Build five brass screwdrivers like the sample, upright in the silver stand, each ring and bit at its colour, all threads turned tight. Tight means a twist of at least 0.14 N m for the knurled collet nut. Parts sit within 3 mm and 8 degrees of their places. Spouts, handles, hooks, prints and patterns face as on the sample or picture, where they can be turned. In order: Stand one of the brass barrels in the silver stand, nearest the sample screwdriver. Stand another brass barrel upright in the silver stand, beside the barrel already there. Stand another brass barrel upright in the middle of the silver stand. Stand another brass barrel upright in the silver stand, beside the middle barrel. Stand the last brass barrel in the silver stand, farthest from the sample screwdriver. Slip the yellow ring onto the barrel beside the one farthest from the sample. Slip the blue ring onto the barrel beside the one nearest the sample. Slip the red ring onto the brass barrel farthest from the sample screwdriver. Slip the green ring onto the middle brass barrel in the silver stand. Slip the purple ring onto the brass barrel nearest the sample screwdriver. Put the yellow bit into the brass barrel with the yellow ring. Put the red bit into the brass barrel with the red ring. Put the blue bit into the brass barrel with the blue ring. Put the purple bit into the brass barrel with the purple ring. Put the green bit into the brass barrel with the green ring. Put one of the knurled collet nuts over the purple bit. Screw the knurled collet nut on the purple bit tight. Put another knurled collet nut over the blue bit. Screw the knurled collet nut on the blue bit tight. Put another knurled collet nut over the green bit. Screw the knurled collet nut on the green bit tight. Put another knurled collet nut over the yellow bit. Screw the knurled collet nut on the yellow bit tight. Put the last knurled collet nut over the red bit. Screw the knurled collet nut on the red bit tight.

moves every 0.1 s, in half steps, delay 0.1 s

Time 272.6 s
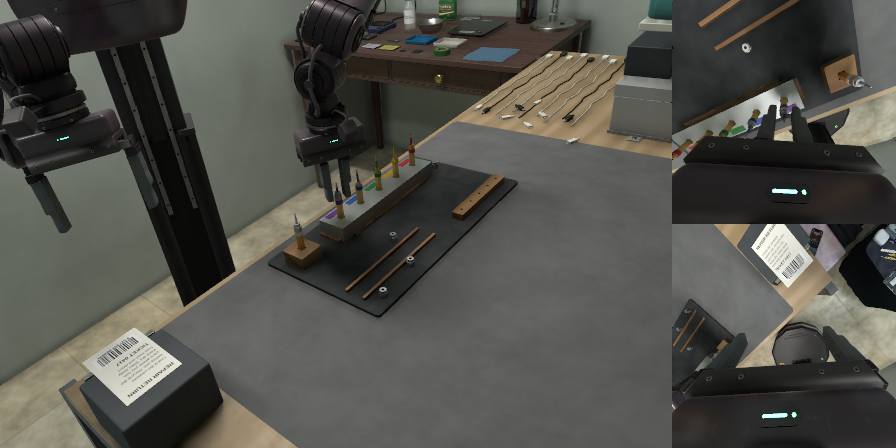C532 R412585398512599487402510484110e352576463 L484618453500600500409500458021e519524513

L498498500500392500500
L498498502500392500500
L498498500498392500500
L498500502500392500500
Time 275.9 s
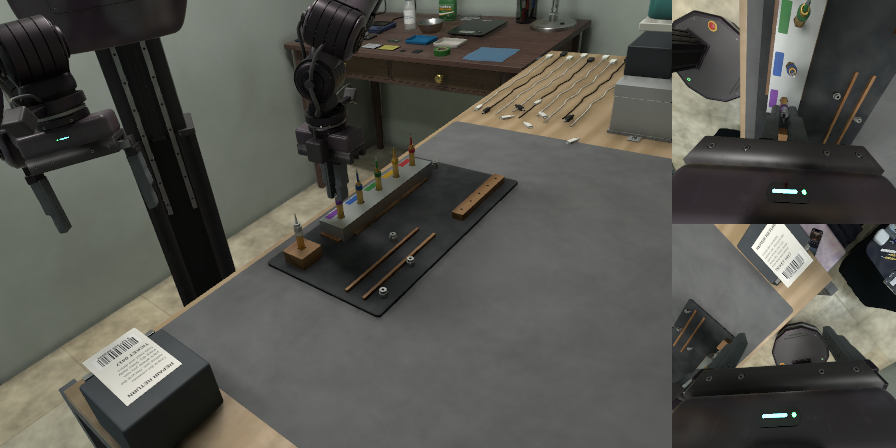C532 R412585398512599487402510484110e352576463 L484618453500600500581500441012e518527515

L498498500500526498500
L498498500500554498500
L498498502500572500500
L498498502500584500500
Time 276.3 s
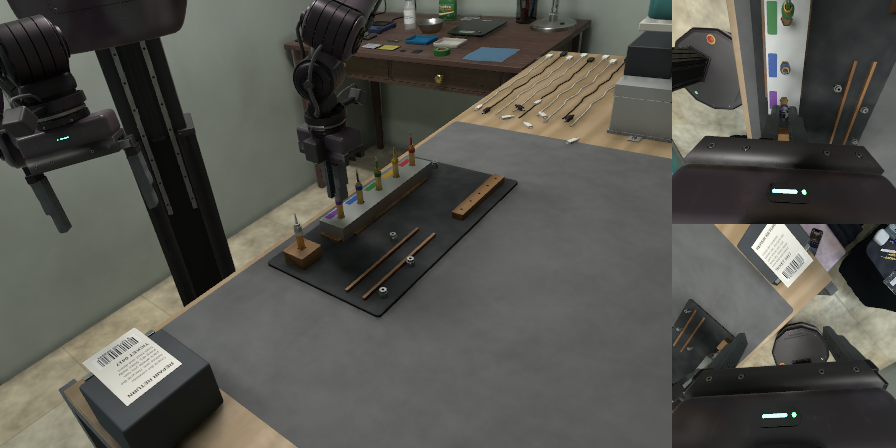C532 R412585398512599487402510484110e352576463 L484618453500600500567500426012e518527514

L498498502500590500500
L498498502500592500500
L498498502500592500500
L498498502500590498500
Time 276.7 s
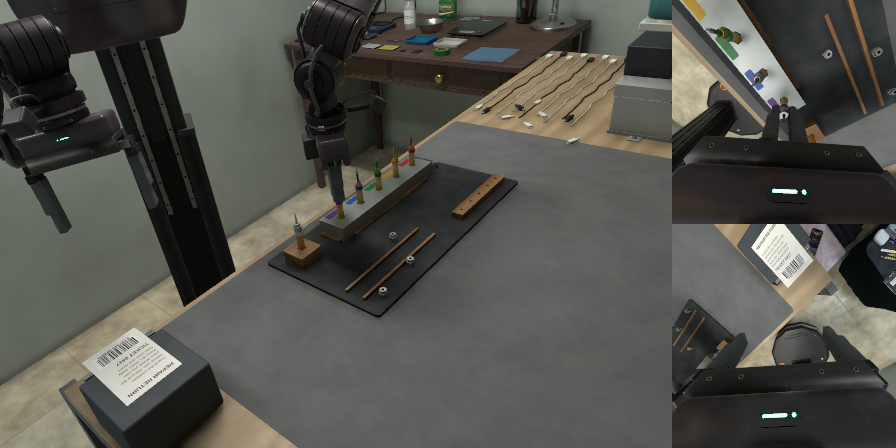C532 R412585398512599487402510484110e352576463 L484618453500600500507500400012e518526514

L498498500500590498500e503494492
L498498500500588500500
L498498502500574500500
L498498502500556500500
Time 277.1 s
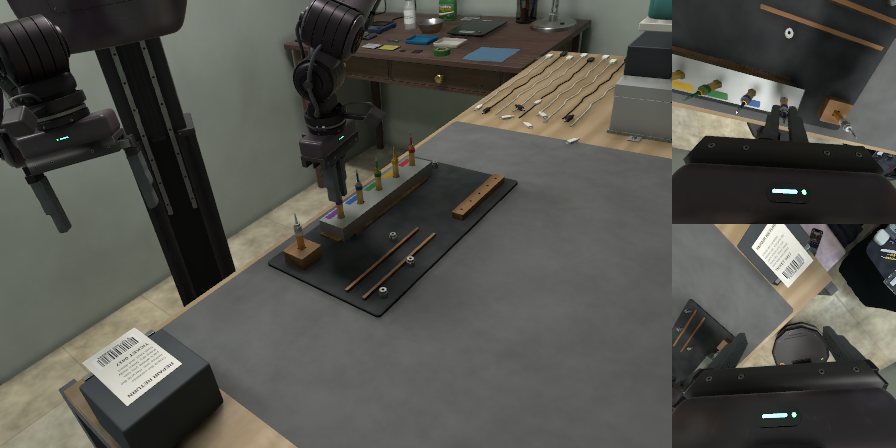C532 R412585398512599487402510484110e352576463 L484618453500600500442500418012e519525513

L498498502500532500500
hold
hold
L498498500500528500500
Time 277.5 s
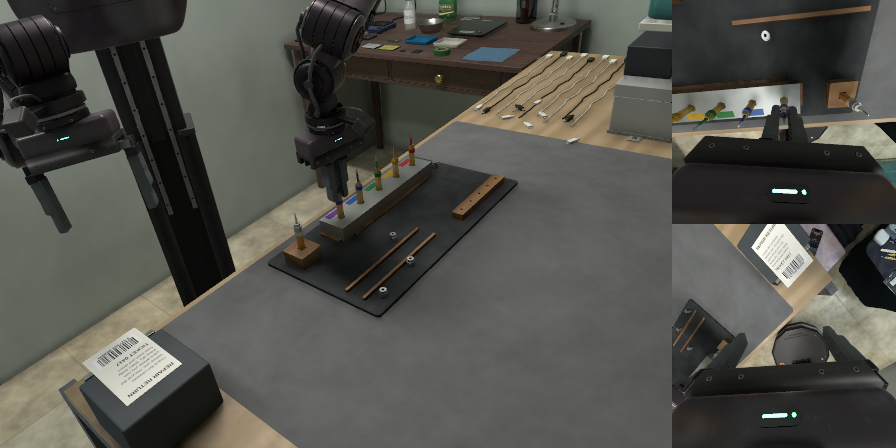C532 R412585398512599487402510484110e352576463 L484618453500600500422500437012e519525513

L498498500500560500500
L498496502500580500500
L498496502500592500500
L498498500500598500500
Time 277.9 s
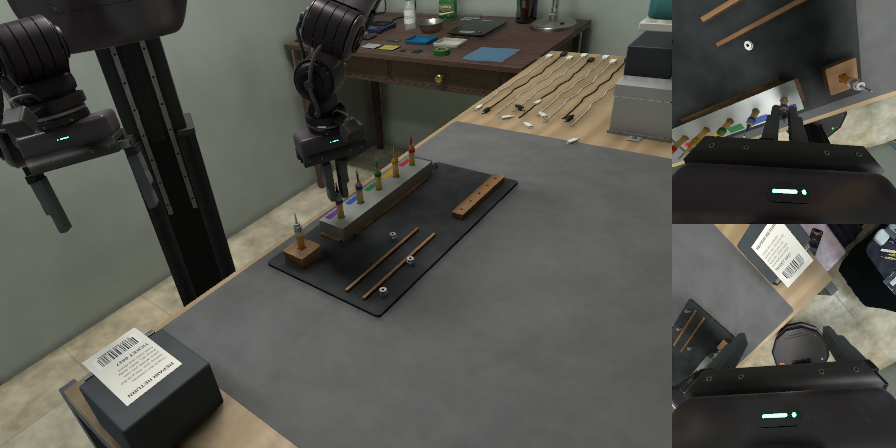C532 R412585398512599487402510484110e352576463 L484618453500600500404500471012e519524513

L498498500500598500500
L498498502500598500500
L498498502498598500500
L498498502498598500500
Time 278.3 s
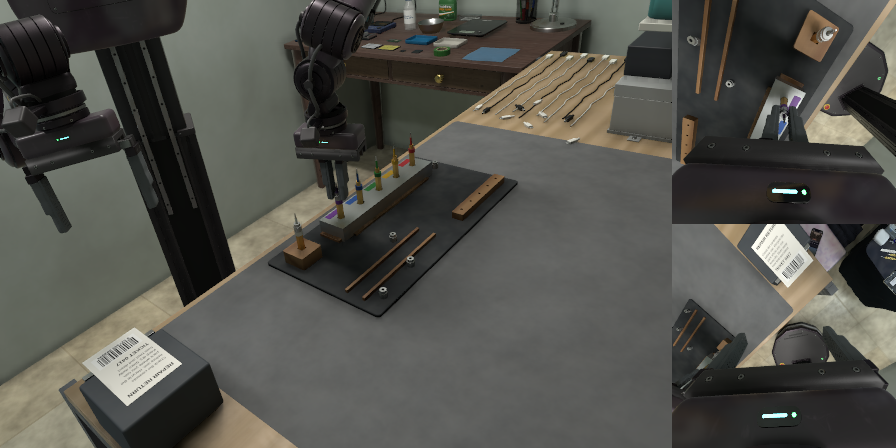C532 R412585398512599487402510484110e352576463 L484618453500600500410500544012e519524513

L498498500500598500500e503492490
L498498500500600498500
L498498502500596498500
L498498502500582500500
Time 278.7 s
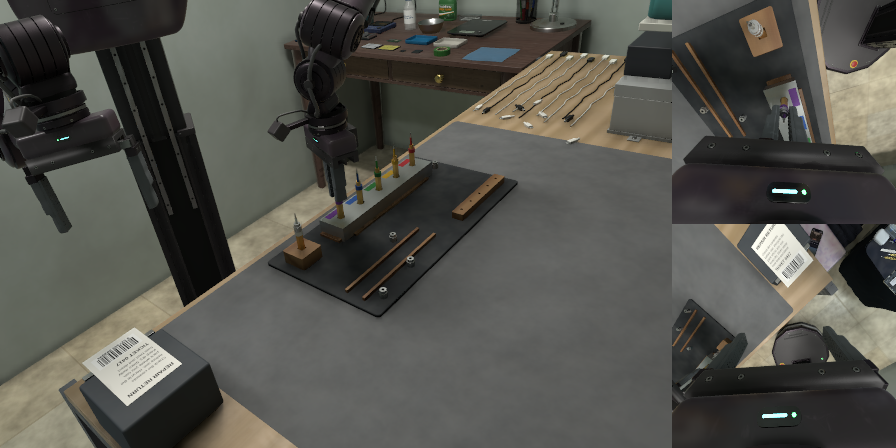C532 R412585398512599487402510484110e352576463 L484618453500600500465500594012e520522512

L498498502500562500500
L498498502500534500500
hold
hold
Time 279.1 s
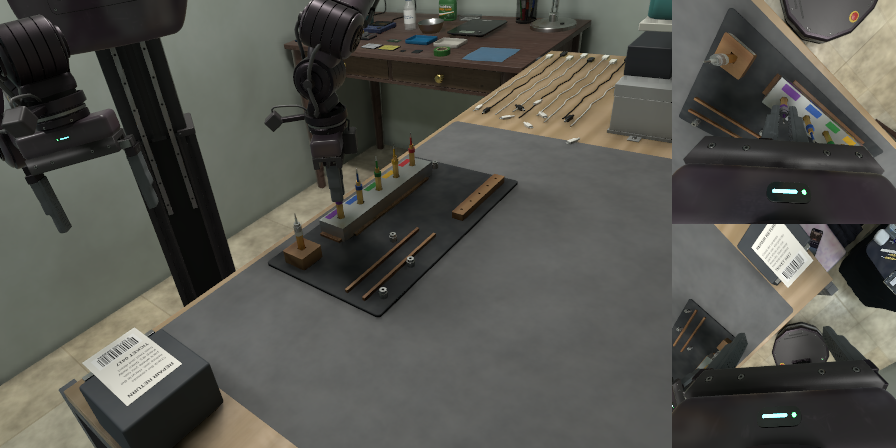C532 R412585398512599487402510484110e352576463 L484618453500600500511500599012e520522512

hold
L498498502500500500509
hold
hold
hold
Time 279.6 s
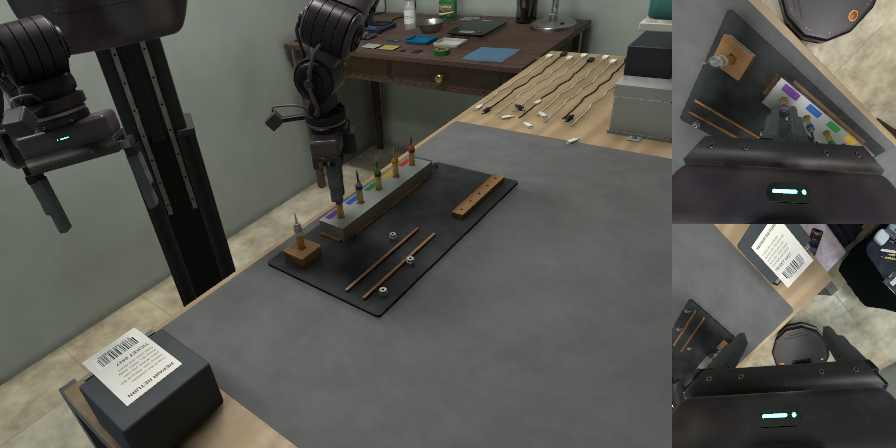C532 R412585398512599487402510484110e352576463 L484618453500600500511500599012e520522512

hold
L498498500
L498498500500486500500
L498498500500456500500
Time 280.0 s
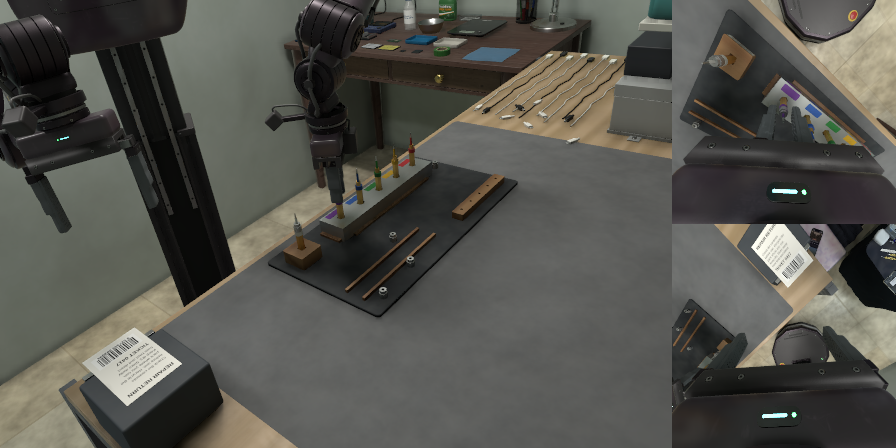C532 R412585398512599487402510484110e352576463 L485618453500600500511500599021e520522512

L498498502500428498500
L498498502500412498500
L496498502500404500500
L498498502500402500500
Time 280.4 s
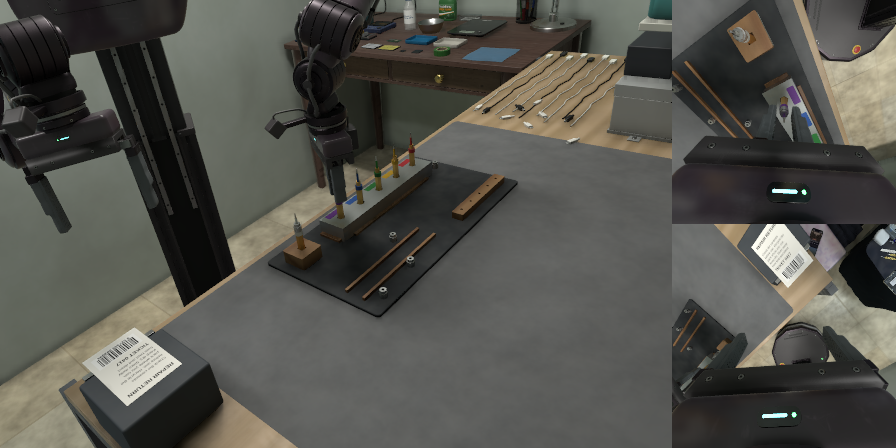C532 R412585398512599487402510484110e352576463 L485618453501600500463500593021e519522512

L498500502500400500500
L498498500498400500500
L498498502498400500500
L498498502500402500500
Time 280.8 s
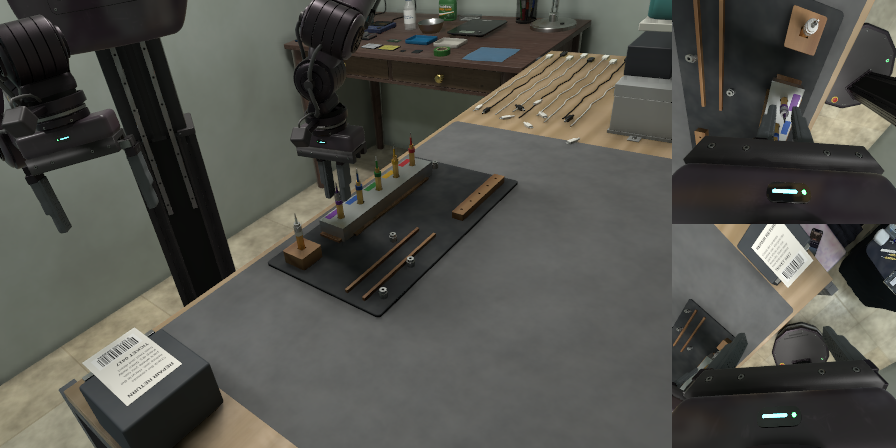C532 R412585398512599487402510484110e352576463 L485618453500600500409500542021e519524513

L498498502500402500500e498502496
L498498500500400500500
L498498500500400500500
L496500502500402500500
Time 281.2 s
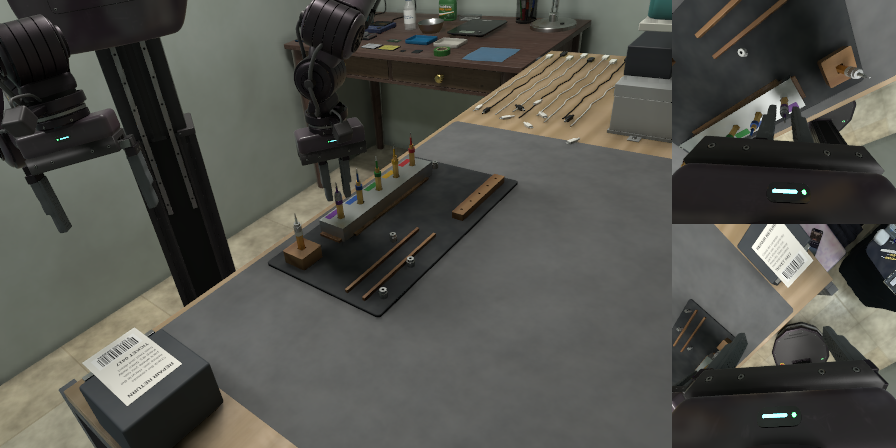C532 R412585398512599487402510484110e352576463 L485618453500600500405500468021e519524513

L498498502500402498500
L498498502500400498500
L498498500500410500479
L496498502500430500500
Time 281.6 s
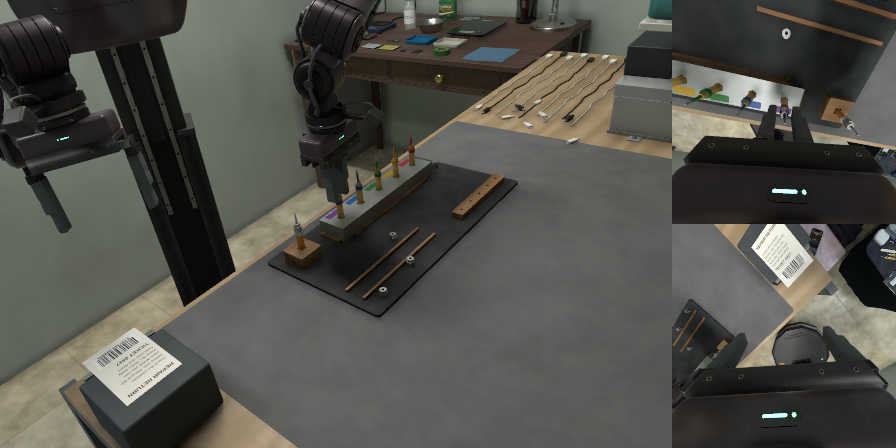C532 R412585398512599487402510484110e352576463 L485618453500600500453500412021e519525514

L498498502500454500500
L498498500500480500500
hold
hold
